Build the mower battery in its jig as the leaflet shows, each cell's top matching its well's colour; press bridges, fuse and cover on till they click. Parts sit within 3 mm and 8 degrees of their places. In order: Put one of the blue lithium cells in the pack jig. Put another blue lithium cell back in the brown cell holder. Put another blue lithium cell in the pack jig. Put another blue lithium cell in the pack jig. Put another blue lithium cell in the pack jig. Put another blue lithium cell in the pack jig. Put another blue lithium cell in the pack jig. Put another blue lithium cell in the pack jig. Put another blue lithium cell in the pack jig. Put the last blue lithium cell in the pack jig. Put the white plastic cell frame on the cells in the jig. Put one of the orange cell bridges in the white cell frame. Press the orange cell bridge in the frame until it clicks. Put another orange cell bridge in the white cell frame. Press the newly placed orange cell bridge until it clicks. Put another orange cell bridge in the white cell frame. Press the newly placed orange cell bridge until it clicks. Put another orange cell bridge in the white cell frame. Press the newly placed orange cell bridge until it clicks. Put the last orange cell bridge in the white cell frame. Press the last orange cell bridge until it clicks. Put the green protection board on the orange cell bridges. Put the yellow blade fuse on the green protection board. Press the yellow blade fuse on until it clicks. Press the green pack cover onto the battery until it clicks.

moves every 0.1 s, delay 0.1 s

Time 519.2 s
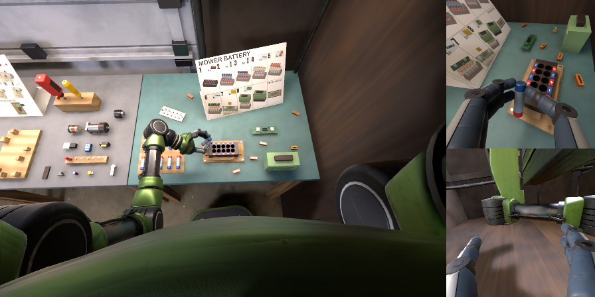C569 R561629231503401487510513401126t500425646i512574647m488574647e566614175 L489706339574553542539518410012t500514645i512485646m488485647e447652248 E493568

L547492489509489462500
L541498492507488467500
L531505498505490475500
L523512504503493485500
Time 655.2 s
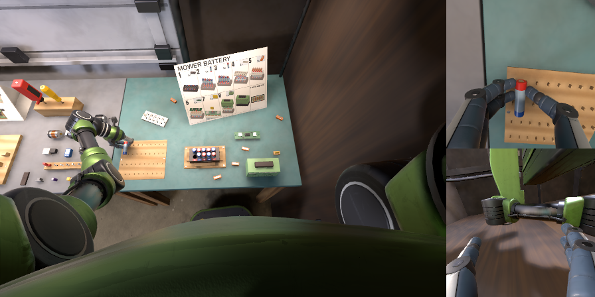C569 R561629231503401487510513401126t500425646i512574647m488574647e567614175 L386724341501600502600499503013t500515644i512485646m488486646e418639276 E493568

L527488490531501488500t500490496i500507497
L538489487537501487500t500488495i500508497m500512495
L546491484541500486500t500487494i500509496m500514494
L553494483542498487500t500486494i500510496
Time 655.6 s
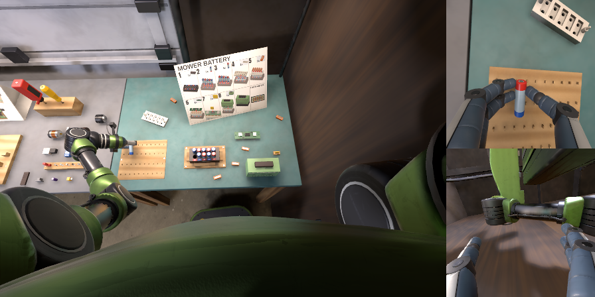C569 R561629231503401487510513401126t500425646i512574647m488574647e567614175 L396720339515592537599485499012t500515644i512485646m488486646e426647261 E493568

L558495483543496487500
L562495483543496488500
L565492481543495489500
L566490479543493489500
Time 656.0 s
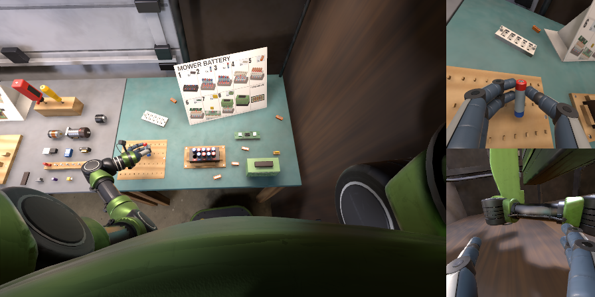C569 R561629231503401487510513401126t500425646i512574647m488574647e566614176 L415717335524560576596472491012t500515644i512485646m488486646e441652244 E493568

L569489477542492490500
L570490477542492490500
L571488477540492492500
L569485477536491495500
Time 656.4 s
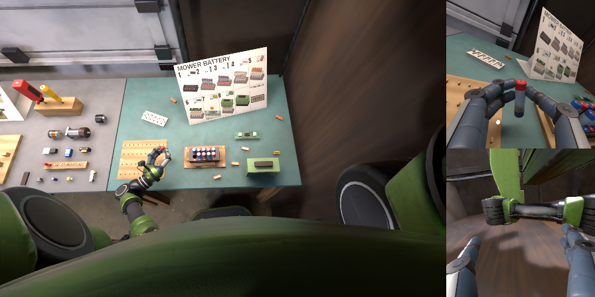C569 R561629231503401487510513401126t500425646i512574647m488574647e566614176 L439712328521514597593467484012t500515644i512485646m488486646e454652232 E493568

L567482476526494502500
L565481475514498510500
L554482482501503517500
L539486492492506520500
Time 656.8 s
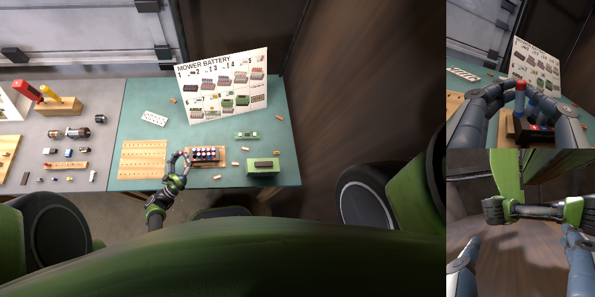C569 R561629231503401487510513401126t500425646i512574647m488574647e566614175 L461706320515487598595476482012t500515644i512485646m488486646e455651221 E493568

L522495505490505517500
L511505513
L505508513t500489496i500509497m500513495
L502506508499501502500t500490496i500507497m500512495
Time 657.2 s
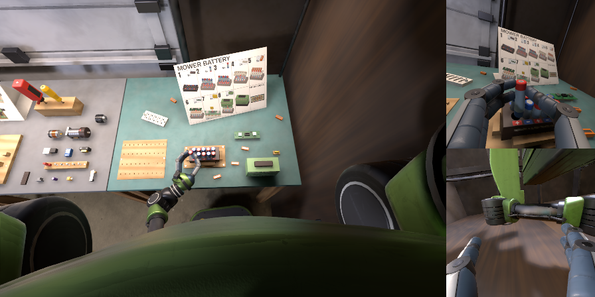C569 R561629232503401487510513401126t500425646i512574647m488574647e566614176 L469705322521499598597491479012t500515644i512485646m488486646e454648210 E493568

Lt500492497i500506498m500511496
L500500501
hold
hold
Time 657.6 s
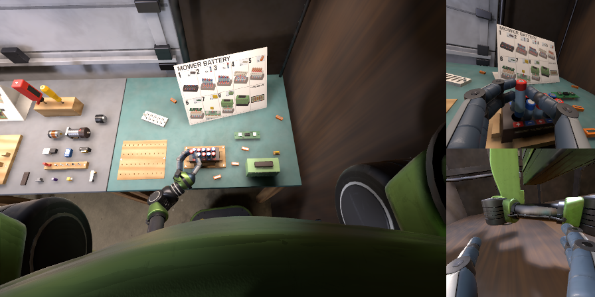C569 R561629231503401487510513401126t500425646i512574647m488574647e566614175 L470706323521500598597492479013t500515644i512485646m488486646e453648210 E493568

hold
hold
hold
hold
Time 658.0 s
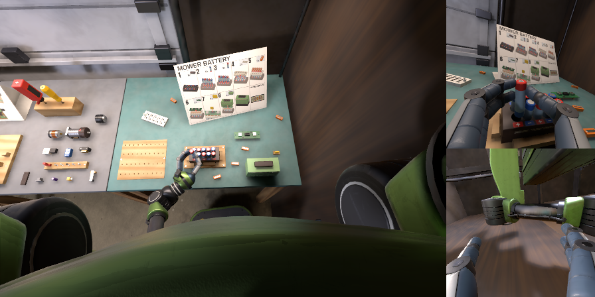C569 R561629231503401487510513401126t500425646i512574647m488574647e566614176 L470706323521500598597492479013t500515644i512485646m488486646e453648211 E493568

hold
L499501501
hold
hold
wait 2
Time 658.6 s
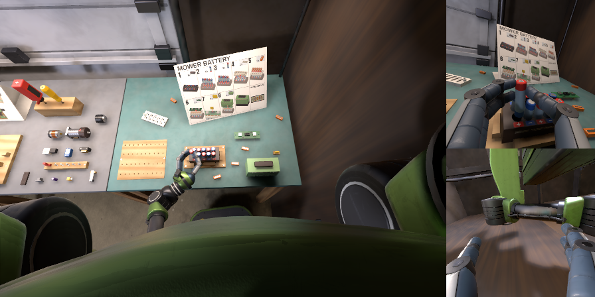C569 R561629231503401487510513401126t500425646i512574647m488574647e566614176 L469706323522500598597492479013t500515644i512485646m488486646e453649211 E493568

L499502502501500501500
L499504502503500502500
L499506503503500503500
L499507502
L500507502
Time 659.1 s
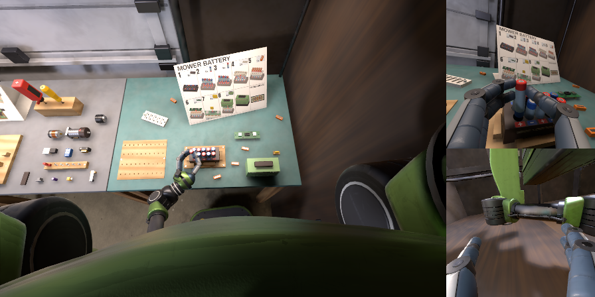C569 R561629231503401487510513401126t500425646i512574647m488574647e566614176 L469707323522498598597494478013t500515644i512485646m488486646e453649213 E493568

L500508500
L500508500
L500506500
hold
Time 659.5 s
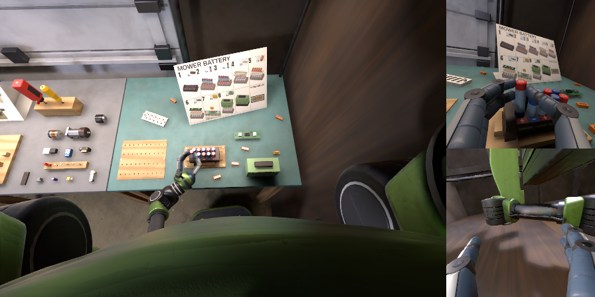C569 R561629231503401487510513401126t500425646i512574647m488574647e566614176 L469710323522498598598495478013t500515644i512485646m488486646e453650215 E493568

hold
hold
L500501501t500494498i500505498m500507497
L500502501t500498499i500501499m500502499
Lt500501500i500499500m500499500
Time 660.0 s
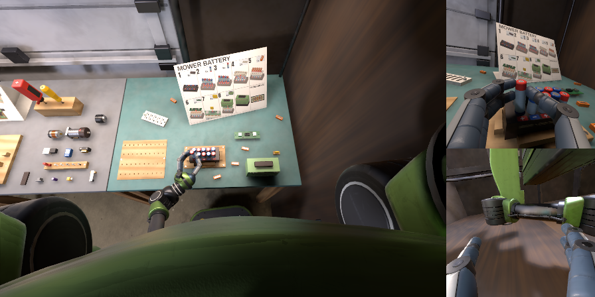C569 R561629231503401487510513401126t500425646i512574647m488574647e566614176 L469711324522498598598495478013t500516644i512484646m488486646e452650216 E493568

L499500499t500502500i500498500m500498500
L498497494t500503500i500497500m500497500
L497493488
L497492485i500499500m500497500
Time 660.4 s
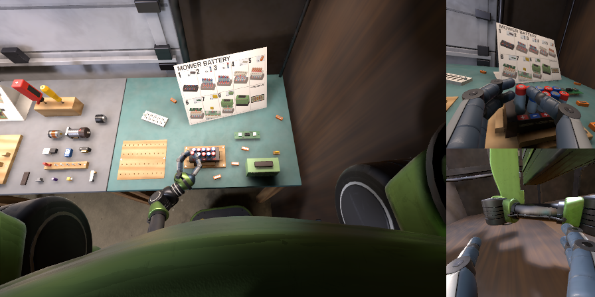C569 R561629231503401487510513401126t500425646i512574647m488574647e566614176 L469710322522498598597495478018t500518645i512482646m488484646e453650215 E493568

L497492485t500501500i500499500m500497500
L498495489t500502501i500499501m500497500
hold
Li500499501
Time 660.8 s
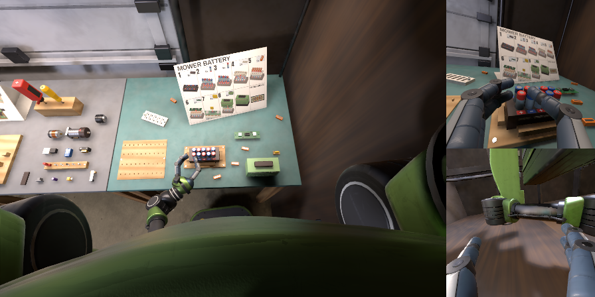C569 R561629232503401487510513401126t500425646i512574647m488574647e566614176 L468708318522498598598495478023t500520645i512480646m488480646e456648210 E493568

hold
hold
L495500511497497496500t500509500i500492500m500492500
L490501522493494491500t500517500i500483500m500483500
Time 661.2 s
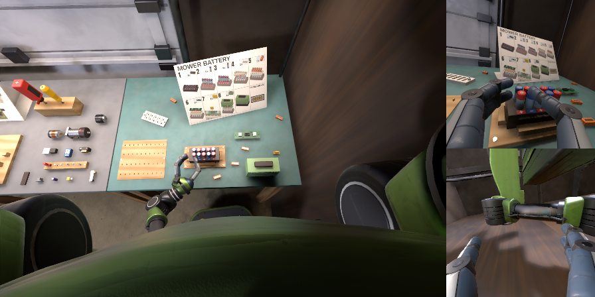C569 R561629231503401487510513401126t500425646i512574647m488574647e566614176 L468708318521498598598495478024t500521645i512480647m488479646e456648210 E493568

L481503537487491485500t500520500i500480500m500481500
L472506546482489480500t500514500m500486500
L460507550477488478500
L451508547473489478500
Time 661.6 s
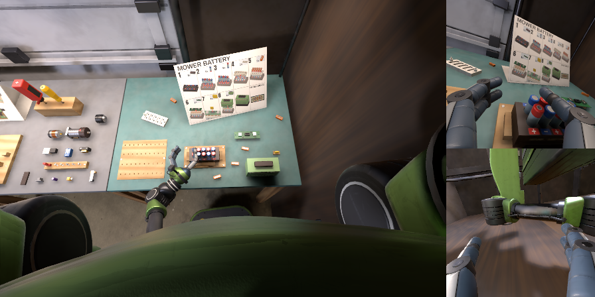C569 R561629232503401487510513401126t500425646i512574647m488574647e566614176 L461709330512510599596475491063t500541646i512461647m488461647e454649214 E493568

L445506540471489481500
L445505532469488483500m500499500
L447503526469486485500
L450501523469484487500
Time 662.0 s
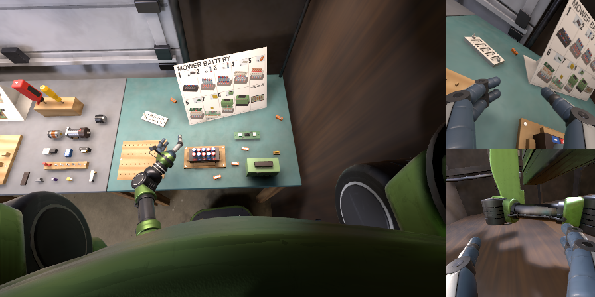C569 R561629231503401487510513401126t500425646i512574647m488574647e566614175 L443712343505541591588455515065t500542646i512459647m488460647e454651223 E493568

L451500521470483488500
L451500520471483488500
L451501519471482488500
L452501519471481488500
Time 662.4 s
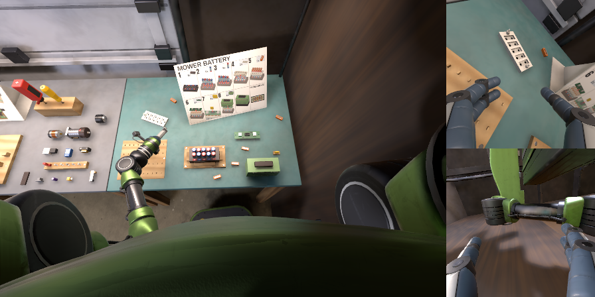C569 R561629231503401487510513401126t500425646i512574647m488574647e566614176 L426713350498570572576454546066t500542646i512459647m488459647e452652229 E493568

L452499519471480489500
L453498518471479489500
L452498518470478490500
L452498518470476490500
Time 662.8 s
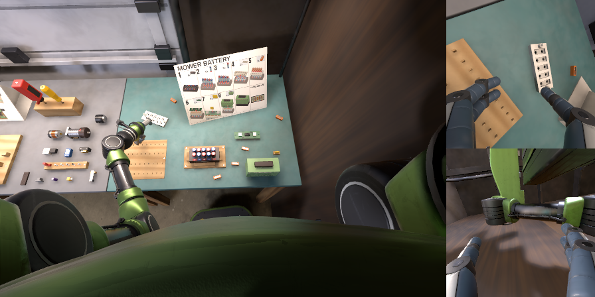C569 R561629231503401487510513401126t500425646i512574647m488574647e566614175 L407714356496592540553468579066t500542646i512459647m488459647e442652247 E493568

L453498518470475492500
L457498516472475493500
L465497512477479495500
L475496508483484496500
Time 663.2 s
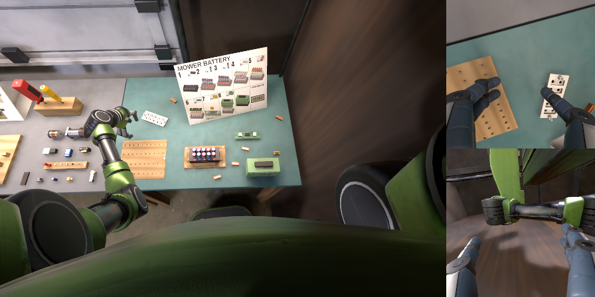C569 R561629231503401488510513401126t500425646i512574647m488574647e567614175 L394714360498599510529491595066t500542646i512459647m488459647e434649262 E493568

L486496504
L494497501496496500500
hold
hold
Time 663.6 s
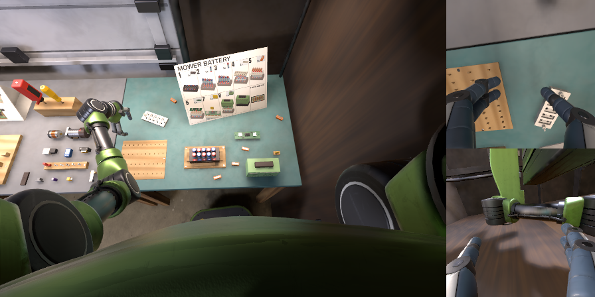C569 R561629231503401488510513401126t500425646i512574647m488574647e567614175 L389713362500600499519501598066t500542646i512459647m488459647e428644271 E493568

L501499500500500500500
L501500500
hold
B500500495
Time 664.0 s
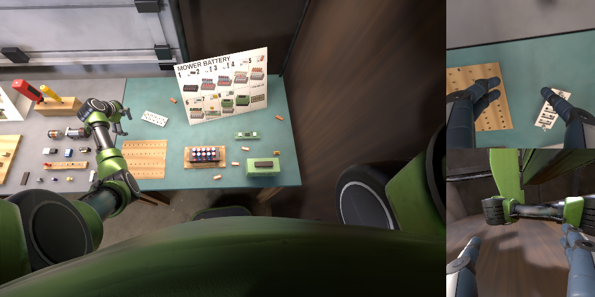C569 R561629231503401487510513401126t500425646i512574647m488574647e566614175 L389713362500600499519502598066t500542646i512459647m488459647e428644271 E493568

B500500481
B499499463
B499499451
B499499449
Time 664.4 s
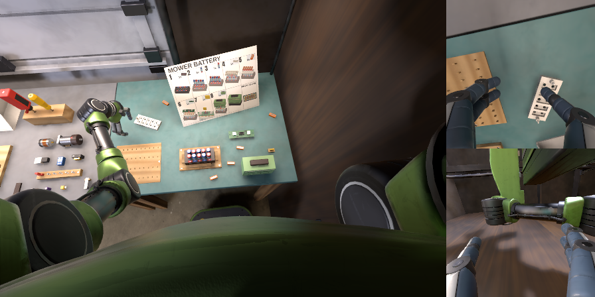C569 R561629231503401487510513401126t500425646i512574647m488574647e568614176 L389713362500600499519501598066t500542646i512459647m488459647e428644270 E493568

B499500458
B500500474
hold
hold
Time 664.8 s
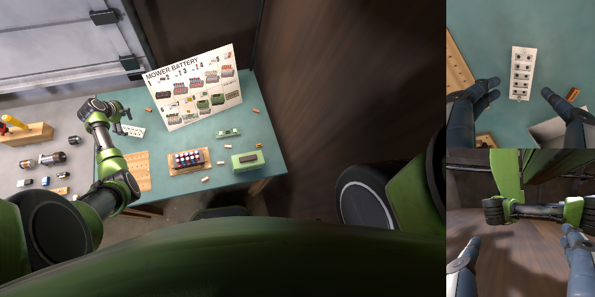C569 R561629231503401487510513401126t500425646i512574647m488574647e566614175 L388713362500600498519502598066t500542646i512459647m488459647e428644271 E493568

hold
hold
hold
hold
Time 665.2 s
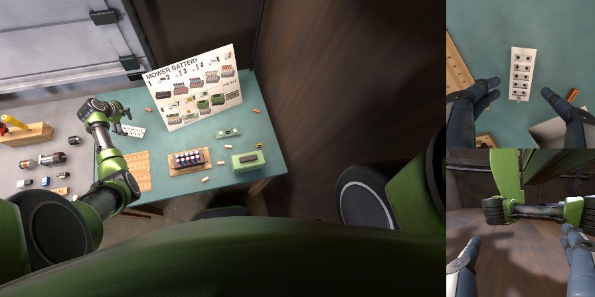C569 R561629231503401487510513401126t500425646i512574647m488574647e567614175 L389713362500600499519501598066t500542646i512459647m488459647e428644271 E493568

L500504499
L499509498
L498513498
L498512498
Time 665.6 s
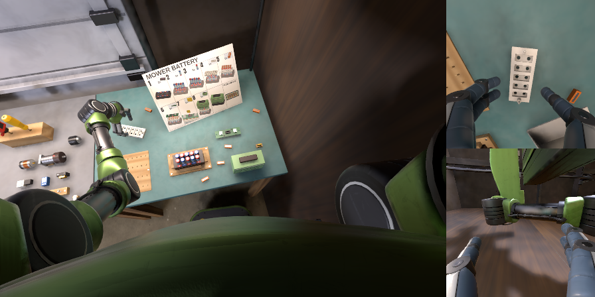C569 R561629231503401487510513401126t500425646i512574647m488574647e566614175 L388716361500600499519501598066t500542646i512459647m488459647e428644272 E493568

L498508498
hold
L500501499
hold
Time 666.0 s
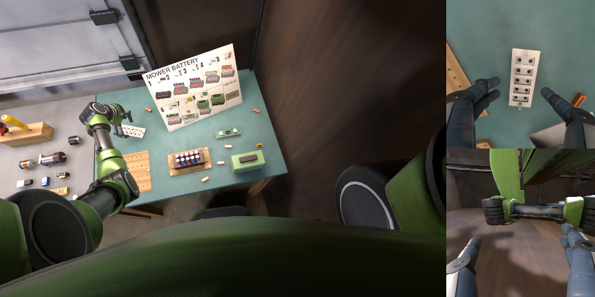C569 R561629231503401487510513401126t500425646i512574647m488574647e566614175 L388718361500600499519501598066t500542646i512459647m488459647e428644272 E493568

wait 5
L501498499
hold
hold
hold
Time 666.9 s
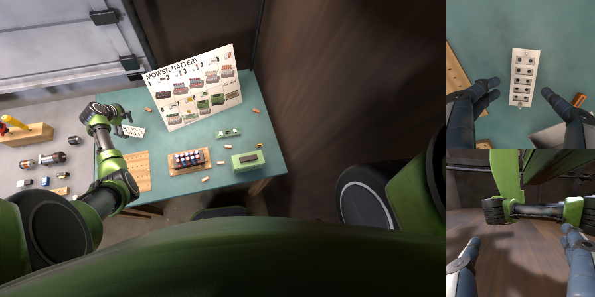C569 R561629231503401487510513401126t500425646i512574647m488574647e566614175 L388718361500600499519501598066t500542646i512459647m488459647e428644272 E493568

L501507500
L501515501
L501521501500500501500
L501522501
L501519500
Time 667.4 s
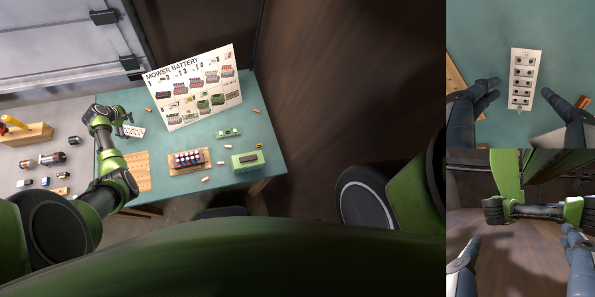C569 R561629231503401487510513401126t500425646i512574647m488574647e566614175 L388722361500600498519502598066t500542646i512459647m488459647e427644273 E493568

L501515499
L500509499
hold
hold
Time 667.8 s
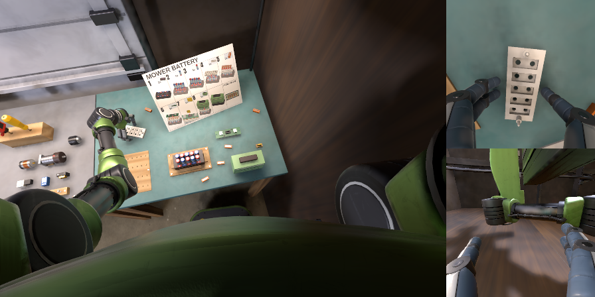C569 R561629231503401487510513401126t500425646i512574647m488574647e566614175 L388728361499600498519502598066t500542646i512459647m488459647e426643274 E493568

hold
L502500500t500496500i500504500m500504500
Lt500495500i500505500m500505500
Lt500495500i500505500m500505500
Lt500495500i500505500m500505500
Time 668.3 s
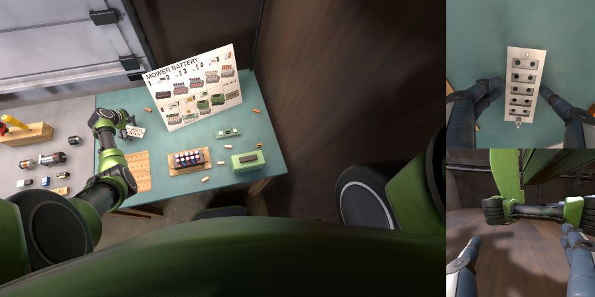C569 R561629231503401487510513401126t500425646i512574647m488574647e566614175 L388728361499600499519502598061t500539646i512462647m488462647e426643275 E493568

Lt500495500i500505500m500505500
Lt500495500i500505500m500505500
Lt500495500i500505500m500505500
Lt500499500i500505500m500501500
